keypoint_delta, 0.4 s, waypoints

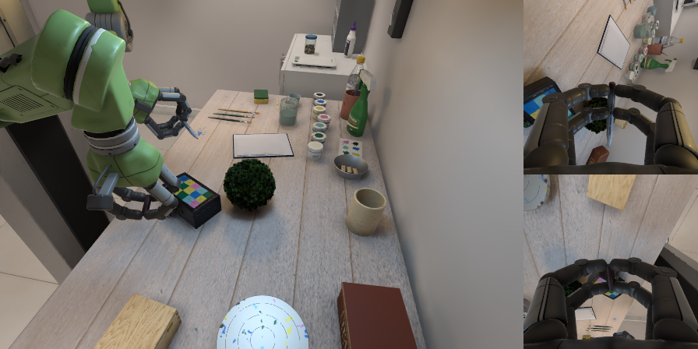R -186 340 321, -3 99 14, -100 -2 -3, 3, tips 19 -12 129, 18 7 130, -18 10 131, -18 -10 129. L -188 329 615, 64 64 42, 54 -77 36, 4, tips 18 11 130, 18 -9 129, -18 -10 129, -18 11 130. Camera 533, 1 63 78, 100 -2 0

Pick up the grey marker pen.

R504496531507499504517500513t500508495i500489494m500483487r500513493 L512515525555457404563455419t500493495i500512492m500512493r500486491
